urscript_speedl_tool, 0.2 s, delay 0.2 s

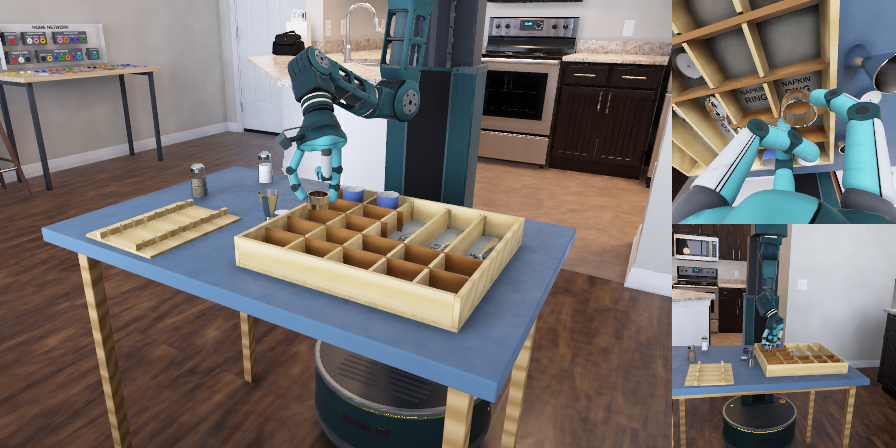R -22 313 974, 5 100 0, -26 1 96, 47, tips 0 30 107, 37 21 153, -19 11 162. Base. Camera 415, 0 36 93, 100 -1 0

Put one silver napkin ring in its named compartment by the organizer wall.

speedl(in_tool([0.005, 0.004, 0.116, 0.00, 0.00, 0.00]), a=5)
rq_move(201)
set_thumb([0.000, 0.000, 0.000])
set_index([0.000, 0.000, 0.000])
set_middle([0.000, 0.000, 0.000])
set_base([0.000, 0.000, 0.00])
